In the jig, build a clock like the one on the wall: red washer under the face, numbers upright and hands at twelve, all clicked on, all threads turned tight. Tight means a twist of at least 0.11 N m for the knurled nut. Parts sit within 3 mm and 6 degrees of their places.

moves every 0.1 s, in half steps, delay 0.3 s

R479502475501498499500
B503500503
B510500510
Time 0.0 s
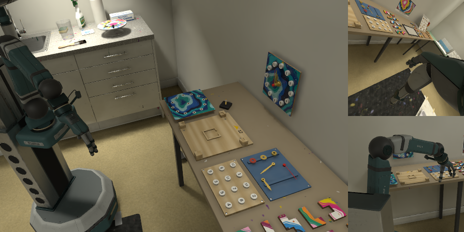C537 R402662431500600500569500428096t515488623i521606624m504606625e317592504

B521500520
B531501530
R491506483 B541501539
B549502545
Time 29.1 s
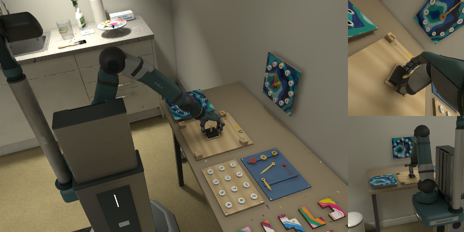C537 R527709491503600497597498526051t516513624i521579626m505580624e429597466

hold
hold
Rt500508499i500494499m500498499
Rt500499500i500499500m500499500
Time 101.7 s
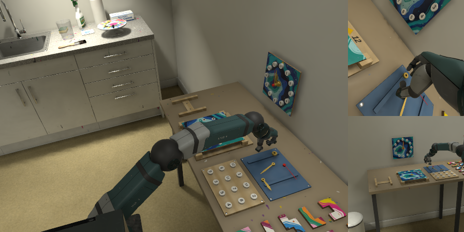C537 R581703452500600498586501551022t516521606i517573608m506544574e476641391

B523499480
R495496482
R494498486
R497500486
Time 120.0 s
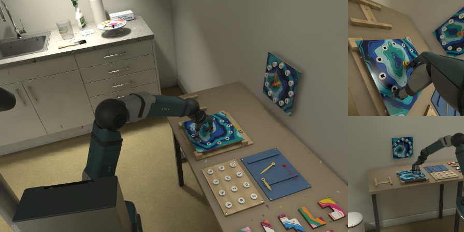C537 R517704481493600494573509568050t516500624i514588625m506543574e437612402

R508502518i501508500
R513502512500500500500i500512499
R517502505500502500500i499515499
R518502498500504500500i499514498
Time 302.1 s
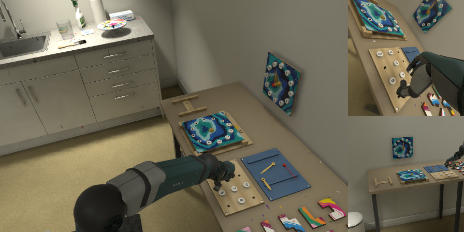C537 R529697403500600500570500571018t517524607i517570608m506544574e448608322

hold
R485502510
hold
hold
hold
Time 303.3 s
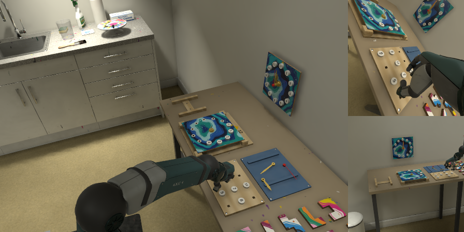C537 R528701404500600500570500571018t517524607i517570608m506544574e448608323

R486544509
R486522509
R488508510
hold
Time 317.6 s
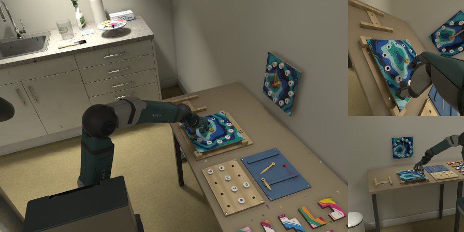C537 R512700475500600500572500570026t517520606i516578607m506544574e431610395

R507500545
R498500531500500497500
hold
R486500509
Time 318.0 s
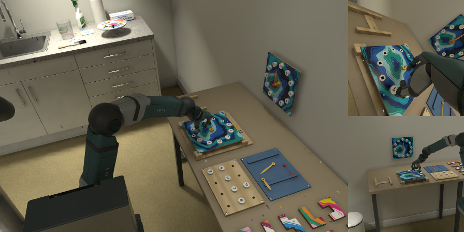C537 R516697481500600500570501571020t517523607i517571608m506544574e434611398

hold
R488502510 B499500500
B492500500
B480500500
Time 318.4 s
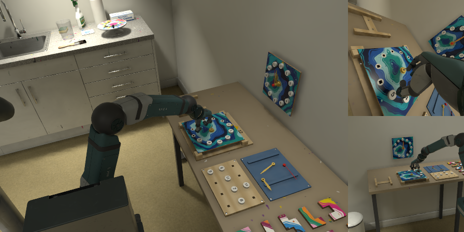C537 R517697483500600500570500571019t517523607i517571608m506544574e435612400

B466500500
B453500500
B445500500
B441500500
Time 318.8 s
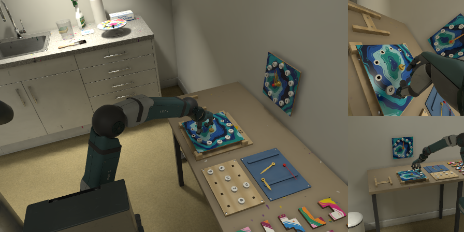C537 R519697478500600500570500571019t517523607i517571608m506544574e437612396

B440500500
B443500500
B450500500
B461500500
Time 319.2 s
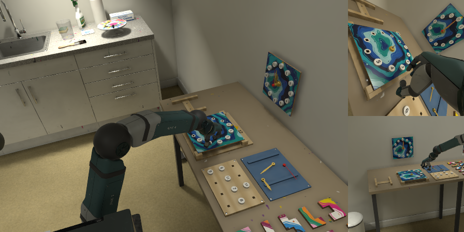C537 R526697455500600500570500571019t517523607i517571608m506544574e443612375

B474500500
B489500500
hold
hold
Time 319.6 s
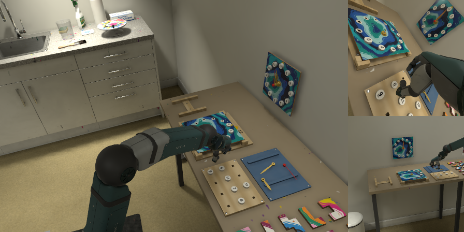C537 R532697436500600500570500571019t517523607i517571608m506544574e449612354

R485502510 B499500500
R486500509499500499500
hold
hold
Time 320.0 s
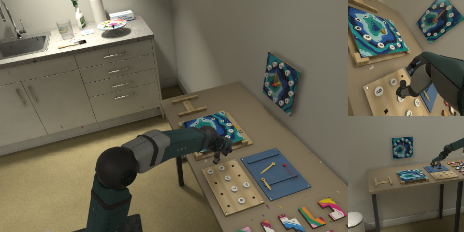C537 R532697435500600500570500571019t517523607i517571608m506544574e450612352

hold
hold
hold
hold
hold
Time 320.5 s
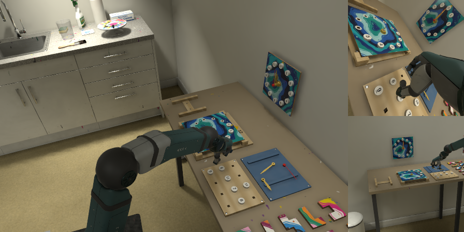C537 R532697434500600500570500572019t517523607i517571608m506544574e450612351

R486522509t500501500i500499500
R488546510
R489564512t500499500
R488570510500502500500t500500499i500497499m500500498
R489562509i499500500m500500501
R488546508t500501500m500500501
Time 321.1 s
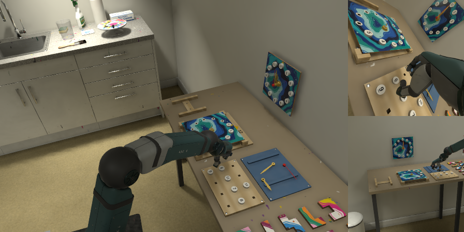C537 R532704435500600500570500572018t517524607i517570608m506544574e452613353

R486522509m500500501
R486508509
hold
hold
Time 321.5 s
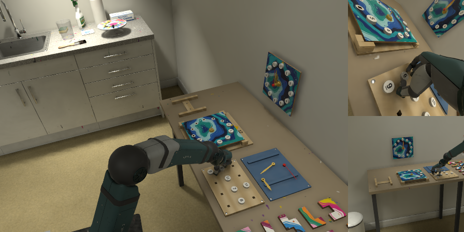C537 R532715435500600500570500571018t517524606i517570607m506544575e456615357

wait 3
Rt501505500i501495500
hold
hold
Ri500495500
Rt499497499i500495500
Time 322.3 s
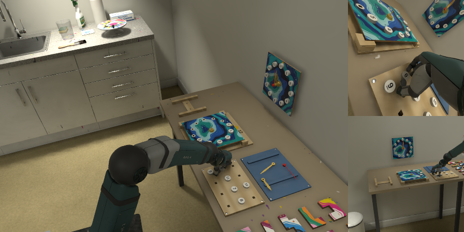C537 R532716435500600500570500571015t517526607i517568608m506544574e456616357

Ri499500500
Rt499500499i500499499m500500499
Rm500500497
Rt500502500
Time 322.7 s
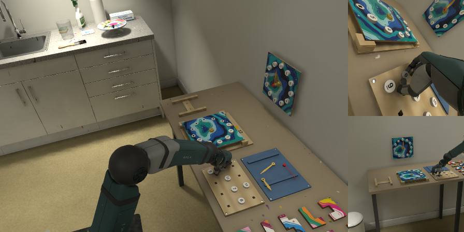C537 R532715435500600500570500571011t517527606i518563608m506543574e456616357

Rt500502500i500498500m500500497
Rm500500497
hold
Rt501502499i501497499m500500498
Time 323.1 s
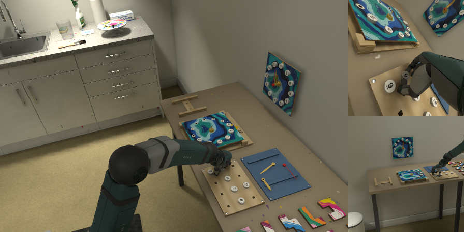C537 R532716435500600500570500571011t517527606i518564607m506544572e456616357

R488496510
R488488510
R488476510
R488466508
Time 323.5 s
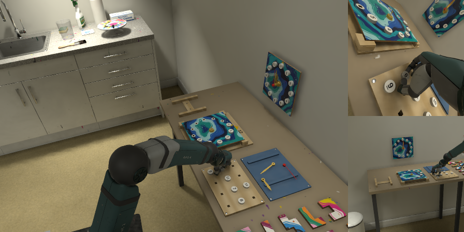C537 R532715435500600500570500571010t517529606i518563608m506544569e456616357

R486452506
R482436502
R470438491
R455454472499502499500
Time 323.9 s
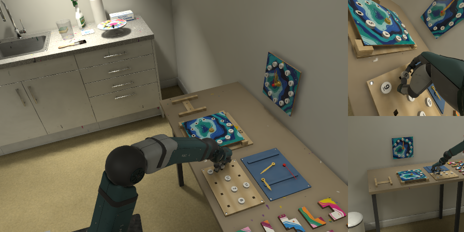C537 R532710434500600500570500571009t518529606i518563608m506544568e454615355

R451474465
R454488470
R465498484
hold
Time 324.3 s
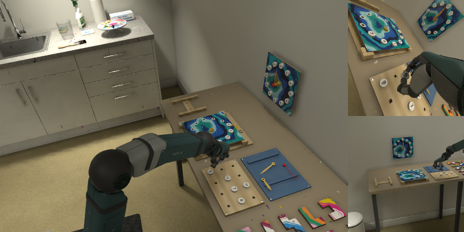C537 R528698429500600500570500571009t518529606i518563608m506544568e448610348

hold
hold
B503500500
B512500500
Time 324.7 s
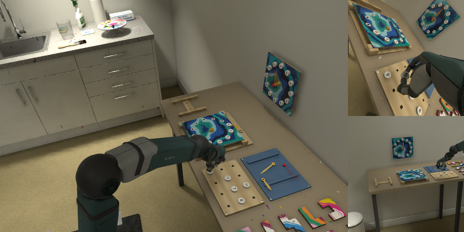C537 R524697424500600500571500571009t518529606i518563608m506544568e442608343

Rt499500500i500497499 B526500500
R485502513 B539500501
B549500501
B556500501
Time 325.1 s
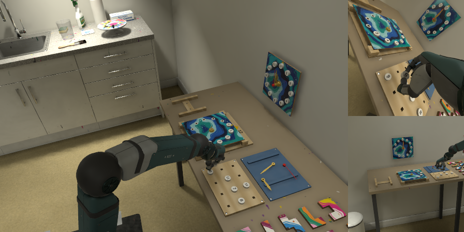C537 R523697427500600500571500571009t518529606i518563608m506544568e442608345

B561500501
B564500501
B563500501
B557500501
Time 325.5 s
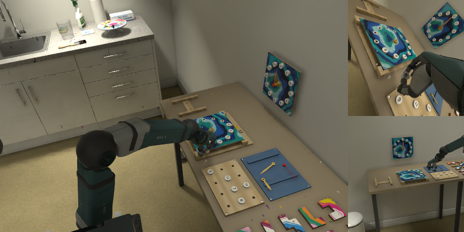C537 R516697448500600500570500571010t517528606i518563608m506544568e436608364

B550500501
B541500500
B529500500
B515500500
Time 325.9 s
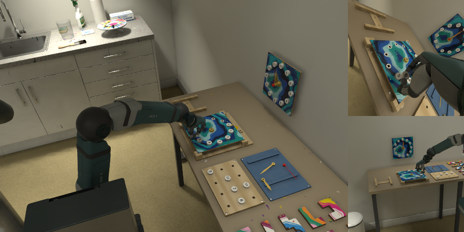C537 R508697474500600500570500571010t517528606i518563608m506544568e428608390

hold
hold
hold
hold
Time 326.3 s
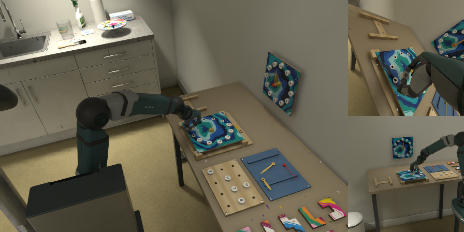C537 R505697484500600499570500571010t517528606i518563608m506544568e424608402

R486524512
R488546513
R488552513
R486542512
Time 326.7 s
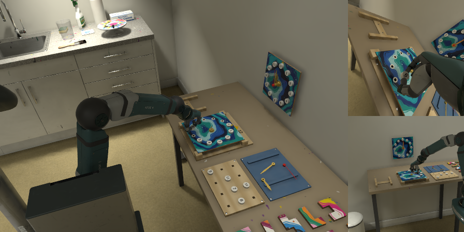C537 R505698484500600500570500571010t517528606i518563608m506544568e424608402

R488524510
R488508510
hold
hold
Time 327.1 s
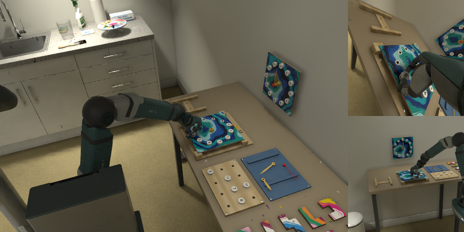C537 R505707484500600500570500571010t517528606i518563608m506544568e428610405

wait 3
R488504510
R488508510
R486510509
R486508509
